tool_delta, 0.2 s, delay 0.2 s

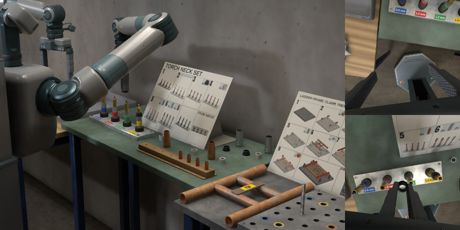R -205 575 2322, 1 100 0, 37 -1 -93, 21. L -472 516 2253, 0 100 0, 83 0 -55, 128. Base. Camera 757, 0 29 96, 100 1 0

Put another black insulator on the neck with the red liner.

R469440518501500498496 L500499500500500500500 B500500500
